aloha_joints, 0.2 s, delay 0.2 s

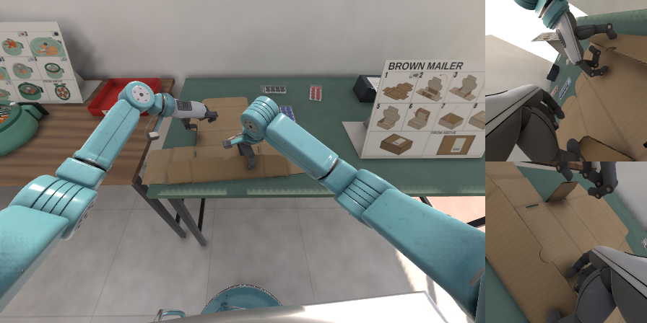R joints 56 10 -49 86 29 -93 35, 535 -52 19, -29 -6 -96, 93 21 -30, 39, tips 15 10 115, 15 85 116, 6 44 74. L joints 62 16 -36 63 74 -61 -72, 665 83 78, 39 -17 -90, -11 97 -23, 24, tips 17 -19 106, 16 -74 107, 6 -44 74. Torso joints 248. Base. Camera 165 -7 511, 60 -5 -80, -9 -100 0
[1.087, 0.280, -0.620, 1.093, 1.295, -1.070, -1.265, 0.25, 0.017, -0.019, 0.106, 0.016, -0.074, 0.107, 0.006, -0.044, 0.074, 0.973, 0.176, -0.852, 1.500, 0.507, -1.625, 0.617, 0.41, 0.015, 0.010, 0.115, 0.015, 0.085, 0.116, 0.006, 0.044, 0.074, 0.248, 0.000, 0.000, 0.000]

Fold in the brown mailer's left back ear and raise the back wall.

[1.234, 0.325, -0.691, 1.064, 1.233, -1.251, -1.254, 0.26, 0.016, -0.020, 0.106, 0.016, -0.074, 0.107, 0.006, -0.044, 0.073, 0.970, 0.167, -0.859, 1.466, 0.516, -1.621, 0.606, 0.43, 0.014, 0.011, 0.115, 0.016, 0.093, 0.118, 0.006, 0.044, 0.074, 0.247, 0.000, 0.000, 0.000]
